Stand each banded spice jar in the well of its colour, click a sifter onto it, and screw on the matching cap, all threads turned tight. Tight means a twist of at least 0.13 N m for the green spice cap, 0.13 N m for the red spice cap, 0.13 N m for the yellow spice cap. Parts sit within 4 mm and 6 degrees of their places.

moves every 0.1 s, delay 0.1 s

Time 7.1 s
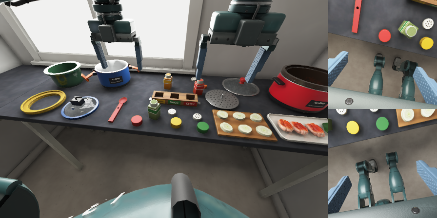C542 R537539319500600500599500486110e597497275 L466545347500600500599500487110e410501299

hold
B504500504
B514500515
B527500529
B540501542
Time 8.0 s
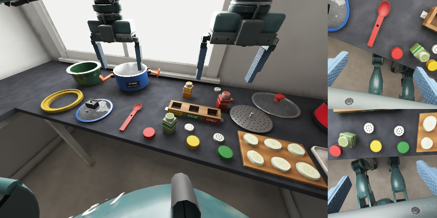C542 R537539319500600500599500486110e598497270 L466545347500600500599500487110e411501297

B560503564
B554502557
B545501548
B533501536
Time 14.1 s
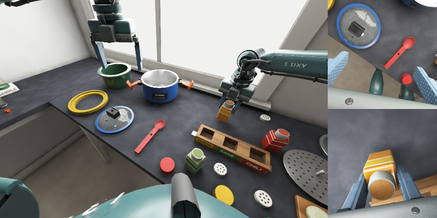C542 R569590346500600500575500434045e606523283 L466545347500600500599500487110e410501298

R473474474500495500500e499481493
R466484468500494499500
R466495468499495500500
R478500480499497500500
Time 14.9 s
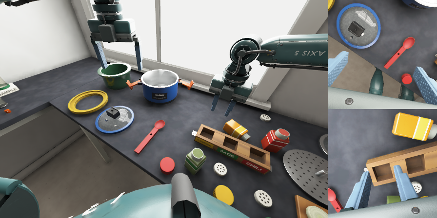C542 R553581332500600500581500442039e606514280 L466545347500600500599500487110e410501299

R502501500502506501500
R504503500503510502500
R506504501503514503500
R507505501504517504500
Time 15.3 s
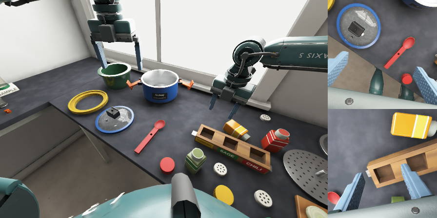C542 R554582332499600503574503433064e607514279 L466545347500600500599500487110e410501299

R507505501504518504500
R507505501504518505500
R507506501504518505500
R508506500503518505500
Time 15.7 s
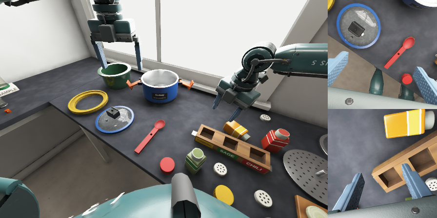C542 R557584332494599510554512417064e612516275 L466545347500600500599500487110e410501299

R508505500503518505500e509501489
R507505500503518506500
R506505501503517506500
R507505501503517506500
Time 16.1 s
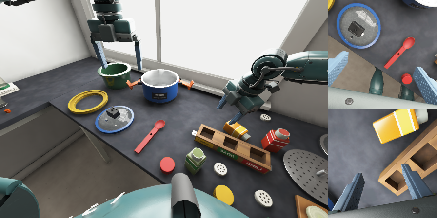C542 R560586332490598517528519406064e616517270 L466545347500600500599500487110e410501299

R507505501502518507500
R507505500502518507500
R507506500502517507500
R507506500502517508500
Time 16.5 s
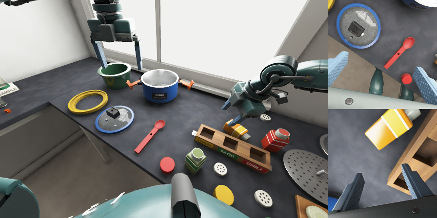C542 R563588333485596524501524403064e620520266 L466545347500600500599500487110e410501299

R507505501502517508500
R507504501501517508500e508505489
R507505501501517509500e507504489
R507505500501517509500
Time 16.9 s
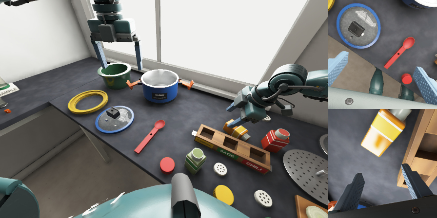C542 R566591333481593530474525407064e624523261 L466545347500600500599500487110e410501299

R508505500501516509500
R507504501501516509500
R507505501501516510500
R507505500500516510500
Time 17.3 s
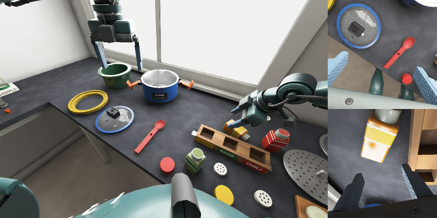C542 R569593333477590537449521417064e627526256 L466545347500600500599500487110e410501299

R508505500500516510500
R507504501500516511500
R507505501499516511500
R507505501499514510500
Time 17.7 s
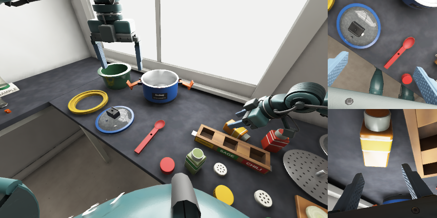C542 R572595333472586543428512431064e630530250 L466545347500600500599500487110e410501299

R506505501500513510500
R505508500500510508500
R503512499500507505500
R502520500
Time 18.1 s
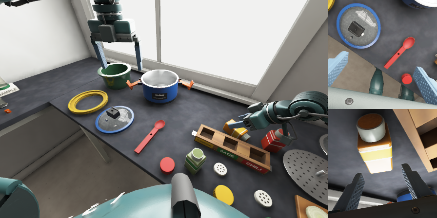C542 R575598333469582548417501445064e631533246 L466545347500600500599500487110e410501299

R500527500500501501500
R500525501
R500517500
R500509500
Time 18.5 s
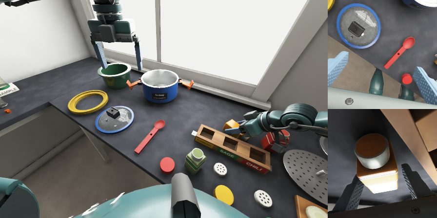C542 R575608333469582549416500446064e631536248 L466545347500600500599500487110e410501298

hold
hold
R500499500500500500472
hold
hold
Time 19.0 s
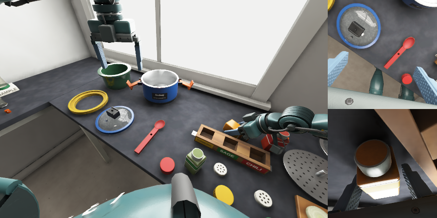C542 R575610333469582549416500446064e631537249 L466545347500600500599500487110e410501299

hold
hold
hold
hold
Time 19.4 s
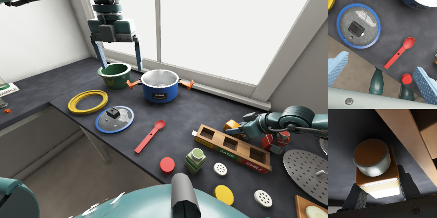C542 R575609333469582549416500446045e631537249 L466545347500600500599500487110e410501299

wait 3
R500501500
hold
hold
R500493500499500500500
R500486501499500499500
R500485502498499496500
R500491501496498492500
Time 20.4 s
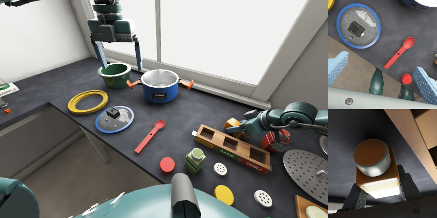C542 R575606334470583548416501446045e631536248 L466545347500600500599500487110e410501299

R500495503493497488500
R500497504491497486500
R500497504490497484500
R500497503490496484500
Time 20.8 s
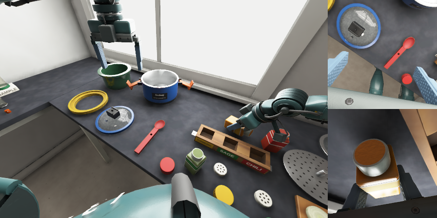C542 R575604335484591537419509442045e628532256 L466545347500600500599500487110e410501299

R500497503489496484500
R500497503489496485500
R500496503489495484500
R500496503488495485500
